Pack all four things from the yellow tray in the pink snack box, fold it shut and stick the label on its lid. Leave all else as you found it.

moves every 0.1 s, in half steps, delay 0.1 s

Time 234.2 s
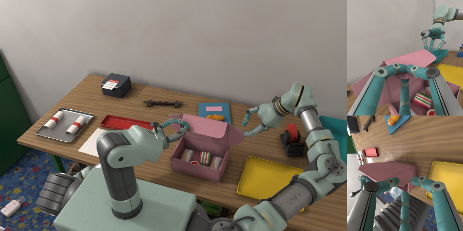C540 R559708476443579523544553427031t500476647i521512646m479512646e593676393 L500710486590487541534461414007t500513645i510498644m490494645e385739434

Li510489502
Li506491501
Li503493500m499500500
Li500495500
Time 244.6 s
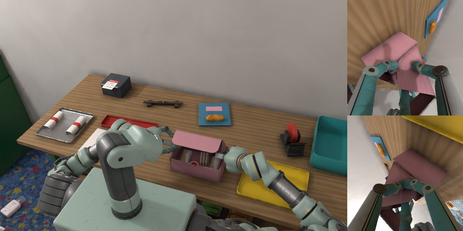C540 R535727462467558575434542438003t500492645i507502644m489507647e597712365 L489727481576558529497458590035t500526647i522487646m478487647e386728445

Ri496500498
hold
L497498499
Ri495499498
Rm510494494
Rt500505498i494499498
hold
Ri494499497
Ri495499497
Rt500504498i496500498m509494495 L494496490
Rt500503498m508495495 L482496473
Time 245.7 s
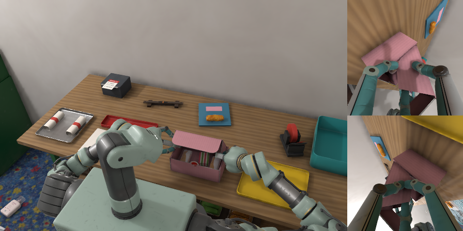C540 R535727462467558575434542438003t500492646i507502644m489507647e597712365 L489728481576558529497458590035t500526647i522487646m478487647e386728445

L466492460498500505500
Rt500504498m509494495 L453490459496502510500
Rt500506497i493499497m511493493 L444476474491506519500
Rt500507497i492498496m513492493 L442464491486508530500
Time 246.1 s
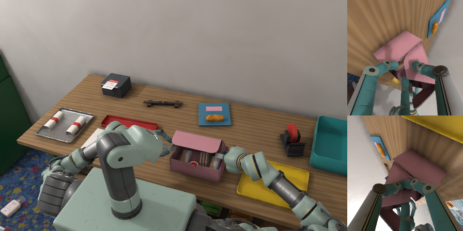C540 R535727462467558575434542438003t500492645i507502644m489507647e597712365 L483727475574561528499459591035t500526647i522487646m478487647e381727444

Rm513492492 L451442507481510538500
L470424512480512541500
L492412512480512541500
Rt500506497m511493493 L510410509480512541500
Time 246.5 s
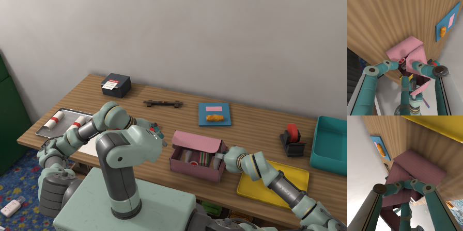C540 R535727462467558575434542438003t500492645i507502644m489507647e597712365 L475717476560578517513470594035t500526647i522487646m478487647e379710454

Ri493498497 L528420504480512541500t500508500i507496500m493496500
Rt500505497 L546432496480512541500t500517500i515491500m485492500
Ri494499497m510493494 L564450488480512541500t500519500i517490500m483490500
L581466481481510543500m488493500
